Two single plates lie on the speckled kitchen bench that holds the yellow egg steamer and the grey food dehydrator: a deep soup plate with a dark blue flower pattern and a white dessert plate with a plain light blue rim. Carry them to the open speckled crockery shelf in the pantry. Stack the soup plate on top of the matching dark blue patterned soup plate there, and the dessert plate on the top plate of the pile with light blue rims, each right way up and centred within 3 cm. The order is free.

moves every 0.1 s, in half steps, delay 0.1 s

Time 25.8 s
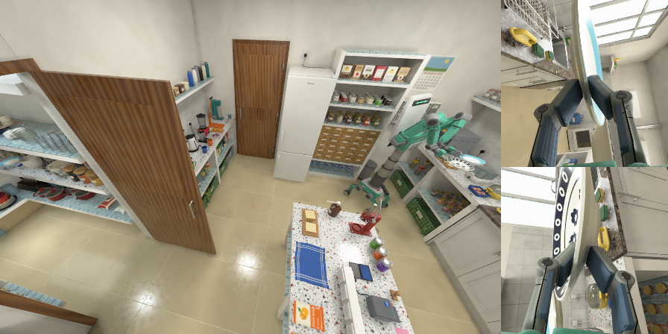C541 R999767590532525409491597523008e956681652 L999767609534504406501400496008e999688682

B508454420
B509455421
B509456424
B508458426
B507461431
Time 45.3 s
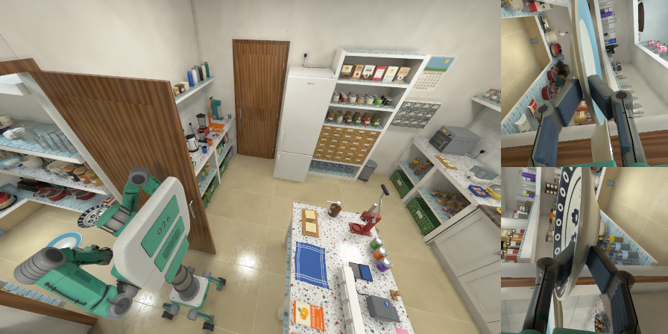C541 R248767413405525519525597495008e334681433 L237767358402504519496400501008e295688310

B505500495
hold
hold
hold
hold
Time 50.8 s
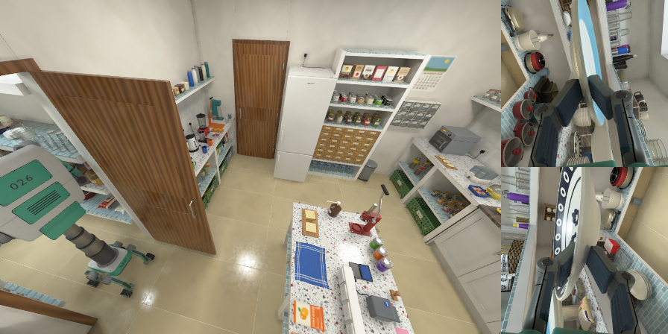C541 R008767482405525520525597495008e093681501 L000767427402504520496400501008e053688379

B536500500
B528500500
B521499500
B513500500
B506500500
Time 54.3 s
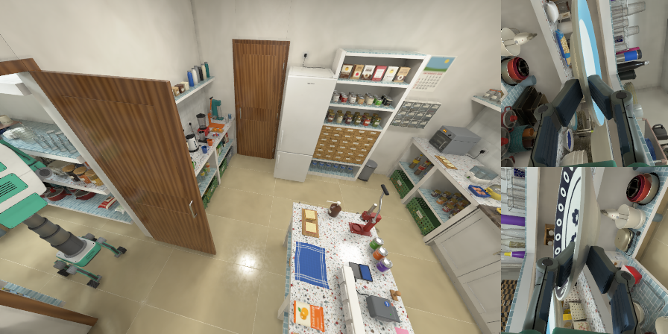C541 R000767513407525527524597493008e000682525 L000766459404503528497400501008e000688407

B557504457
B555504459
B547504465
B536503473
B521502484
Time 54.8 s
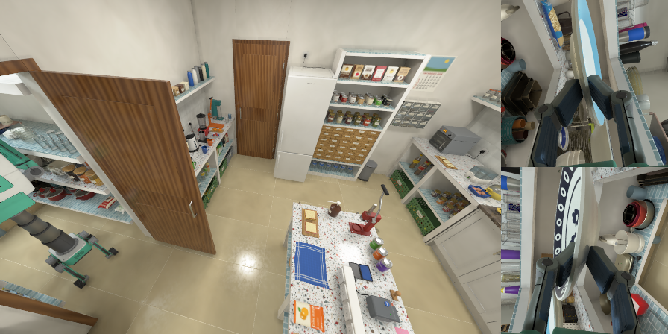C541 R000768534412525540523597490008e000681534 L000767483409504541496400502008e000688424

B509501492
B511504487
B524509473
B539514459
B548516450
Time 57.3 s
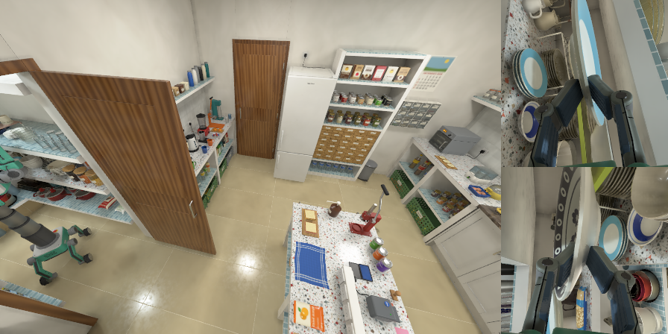C541 R000768585441525576516597480008e000681544 L000767550439504579498400503008e000688476

hold
hold
hold
R504496499 B502503494
B508510480
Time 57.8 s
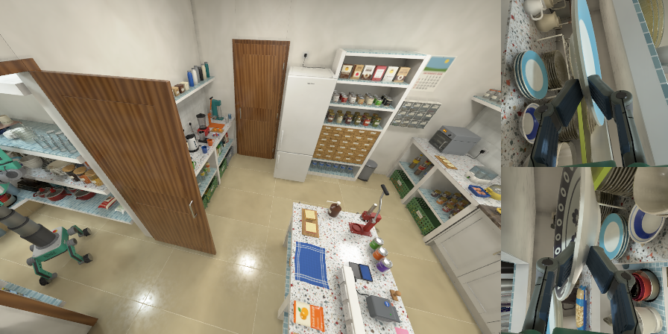C541 R000767584441525577515597480008e000681543 L000767550439504579498400503008e000688477

B516519462
B523526449
B526529442
B525528443
L498496493 B521524451
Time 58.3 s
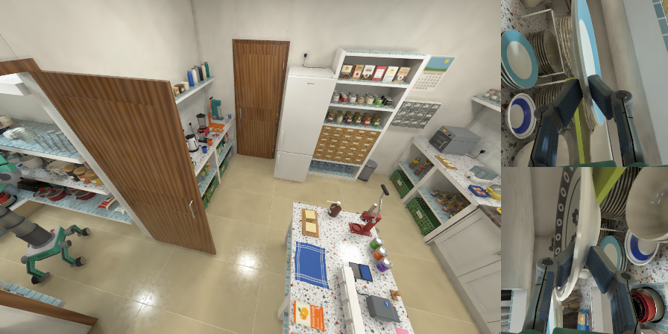C541 R000768594457525586512597478008e000682539 L000767569455504589498400504008e000688494

B515516466
B507506483
B503505488
B504514476
B509526458
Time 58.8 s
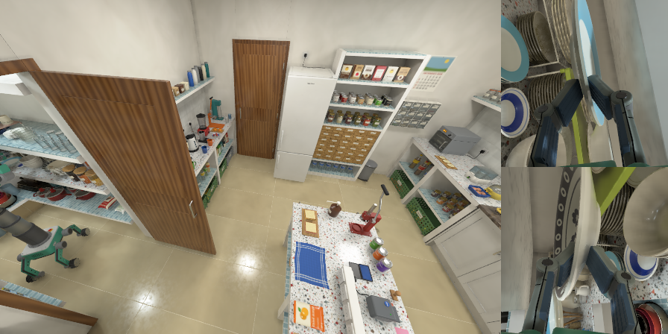C541 R000767597465525590509597477008e000681537 L000766577464503593499400504008e000688504

B512535446
B513539442
B512537446
B510529456
B506517471
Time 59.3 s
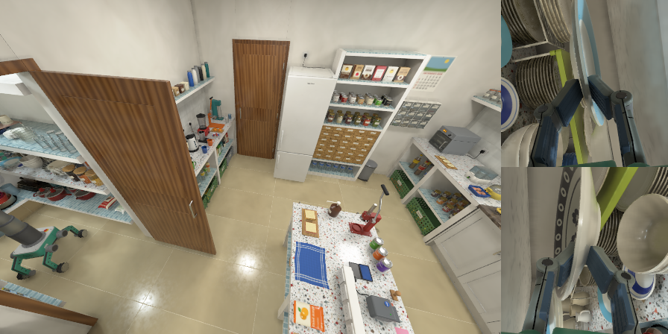C541 R000767598484525595505597476008e000681526 L000767589483504598499400504008e000688519

B502505486
B500506486
B499518471
B499532454
B499541444
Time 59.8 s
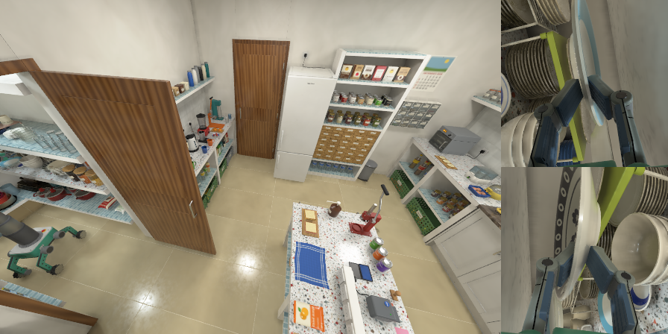C541 R000768597494525597500597475008e000681520 L000766593493504600501400504008e000688525

B499544442
B498539448
B498528461
B499513479
hold
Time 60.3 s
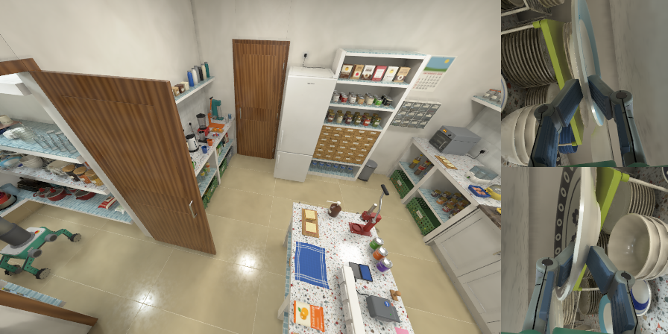C541 R000767590510525596499597475008e000681508 L000767596510504599499400504008e000688534

hold
hold
hold
hold
hold
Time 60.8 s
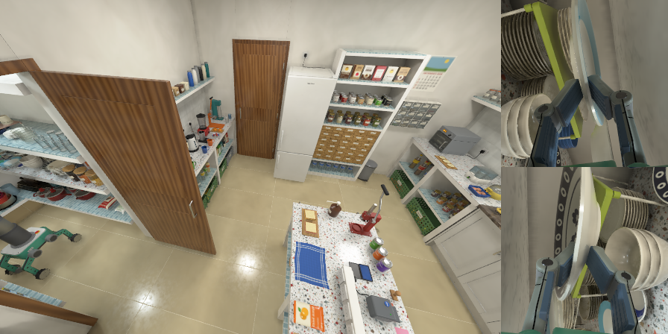C541 R000768590510525596497597475008e000681508 L000767595510504599501400504008e000688534

hold
hold
hold
R504496495 L501496496 B500500500
R510498495502504501500e503504511 L493502496502494501500
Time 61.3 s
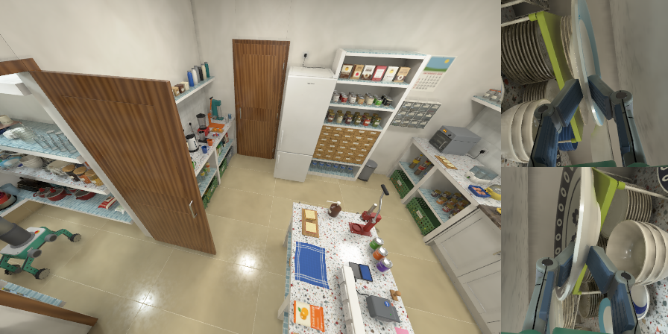C541 R000767590510525596498597475008e000681508 L000767596510504599500400504008e000688534

R517500493502510501500e509508517 L478510497500486500500
R525504493504516499500e512510529 L461520498498476499500
R532508491502520499500e517516534 L451526497498470499500
R536508490502526501500e516518536 L444530498498468499500
R541508488502528501500e501514530 L440532498497466497500
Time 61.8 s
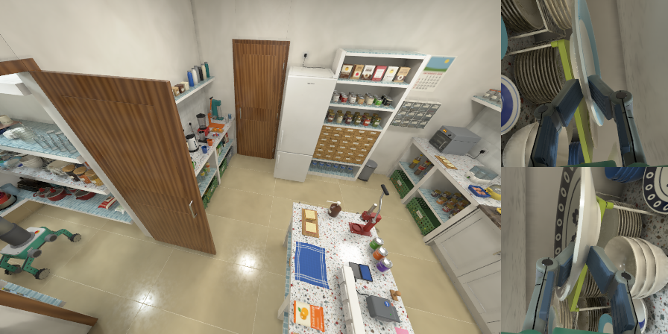C541 R000770589526525593493597476008e000684514 L000774596487507599499400507008e000692539

R540510487504528499500e487508523 L438532498497464497500
R540510487504528499500e480510517 L439532496498466499500
R540510487502528501500e483510516 L444534498498466499500
R540508487502528499500 L452538500496468499500
R541510488502528499500 L466548502498478499500
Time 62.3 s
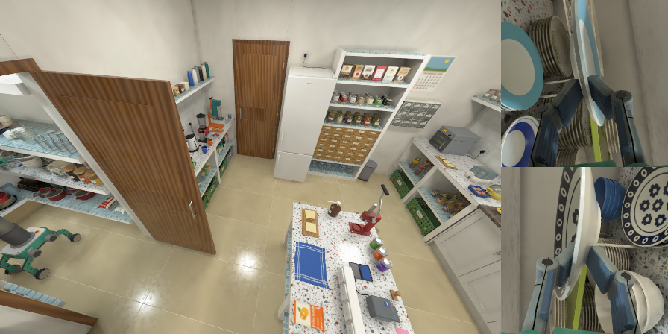C541 R000774586550525583487597479008e000687519 L000784597455512589494401510008e000700548

R539514489502526499500 L477556506
R530520492502520499500 L489562507502498501500
R518526495502512499500 L500562508e523560542
R509526499 L502552507
R502520501 L501536504
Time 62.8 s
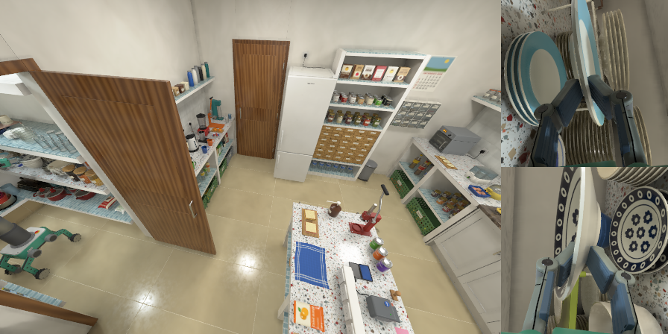C541 R000781585563525574483597481008e000691525 L000802600451512587494401510008e000715559

R501508496 L501516498
R500498494 L502502494
hold
hold
R503512509 L503502511501500502500
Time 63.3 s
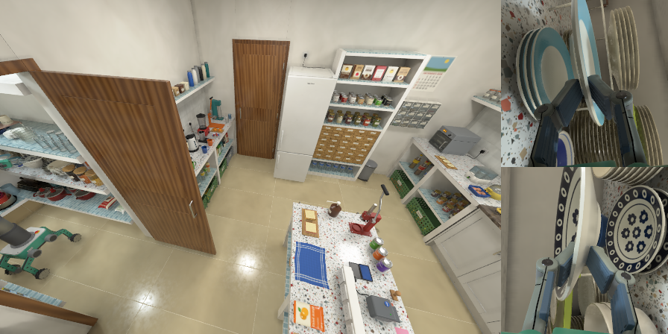C541 R000783585563525574483597481008e000692526 L000804600452512587494401510008e000717560

R507530519501502496500 L505508525
R510542528e491542550 L509512532
R512546531503500497500 L508514534
R512550529 L510514535
R510548528 L510512530500500500500e498522514
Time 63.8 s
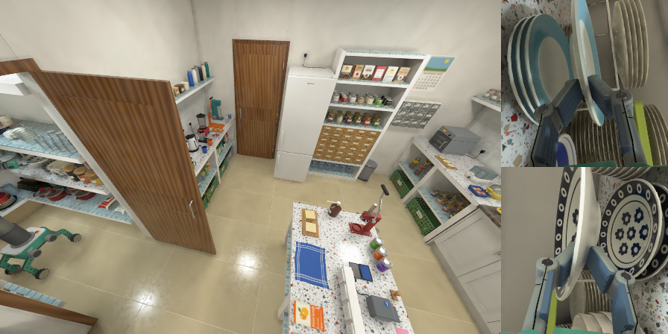C541 R000795593563524574485597482008e000703538 L000809609451512587494401511008e000721562

R510548528503500497500 L506514521498500499500
R510546528 L501518511496500499500
R508540521 L499516502495500496500
R507530512 L501510498494500494500
R505524506500500500500e508528521 L499506496488500492500
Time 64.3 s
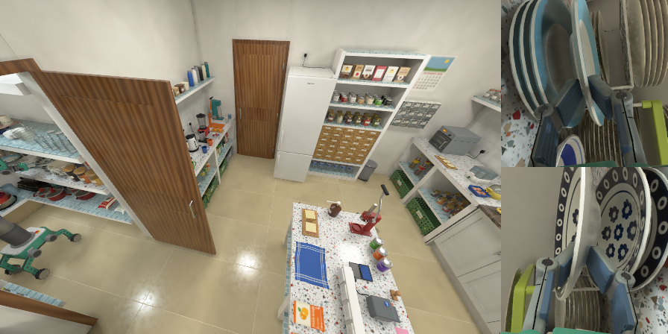C541 R000808601564523574486597482008e000714547 L000814613452519586491402516008e000724565

R506520502499502504500e516520517 L499504498482500490500
R504516501494500506500 L499502498479500487500
R503514503486500510500 L499502498477500487500
R503508503481500515500 L499500498473500485500
R504506501478500518500 L499498498474500484500
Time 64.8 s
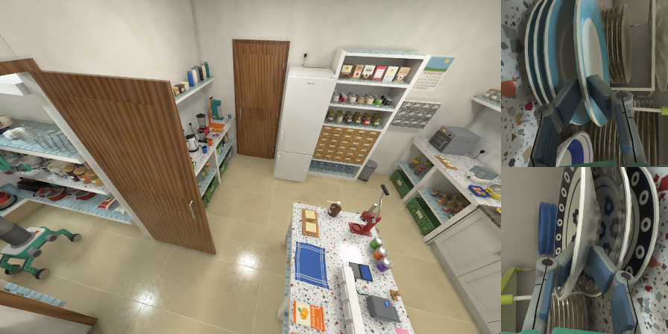C541 R000814602561537570476593471008e000714548 L000816613455541579481409536008e000717564

R502502499477500520500 L499496498474500484500
R501500498475500521500 L499498498473500485500e437486495
R502500501474500523500 L500498500475500486500
R502500501476500522500 L500498500479500487500
R502498501483500516500 L501496498485500489500
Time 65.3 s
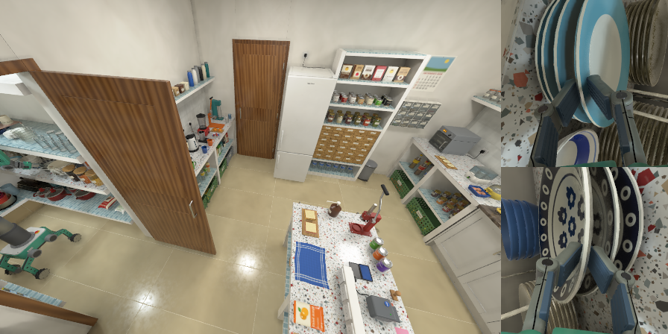C541 R000815603551563559459578452008e000708543 L000815613461563568470422555008e000713562

R500498500488500511500 L501498498490500493500
R501498498494500506500 L499500498493500496500
L501498498
hold
hold
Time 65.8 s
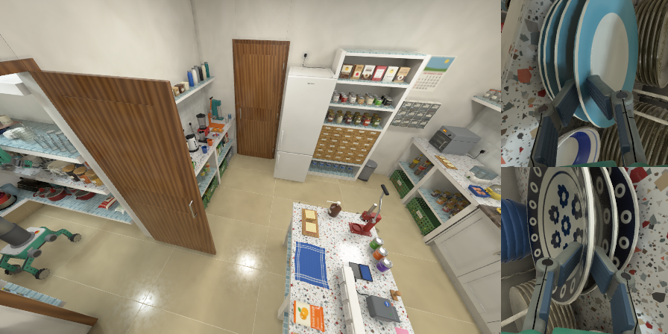C541 R000815603548568555455573448008e000707542 L000815613463567565467426558008e000712561

R501500498498500501510 L499500498496500499510
R501500498498500501509 L499500498496500499508
hold
hold
hold
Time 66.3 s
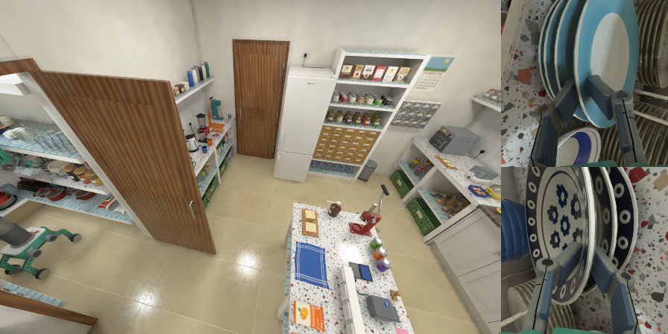C541 R000815603547569555455572447018e000708542 L000816613464568564467426559017e000713561

hold
R501494498
hold
R501494498498500501500 L501496496496500499500
R501494496492500506500 L501496496491500495500
